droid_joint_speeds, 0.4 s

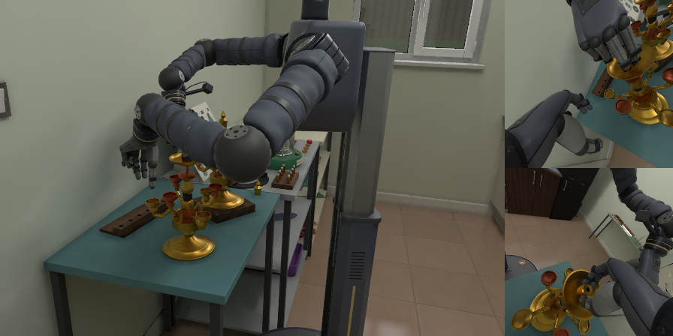R joints 86 30 -100 109 106 -48 -37, 386 24 298, -3 1 -100, -29 96 2, 17, tips 16 30 124, 25 63 125, 6 62 125, -10 43 56, -22 42 51. L joints 49 56 -59 117 70 -58 -4, 468 155 274, 1 0 -100, -55 84 0, 58, tips 15 -10 125, 23 -83 126, 6 -83 125, -10 -40 66, -22 -39 59. Torso joints 851. Base. Camera 223 1152 656, -2 -94 -33, -100 1 3

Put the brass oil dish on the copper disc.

[-0.10, -0.02, -0.09, -0.06, -0.08, 0.10, -0.06, 0.98, 0.004, 0.000, 0.000, 0.000, 0.000, 0.000, 0.000, 0.000, 0.000, 0.000, 0.000, 0.000, 0.000, 0.000, 0.000, 0.00, 0.00, 0.00, 0.01, 0.00, 0.00, 0.00, 0.39, 0.000, 0.000, 0.000, 0.000, 0.000, 0.000, 0.000, 0.000, 0.000, 0.000, 0.000, 0.000, 0.000, 0.000, 0.000, -0.001, 0.000, 0.000, 0.000]
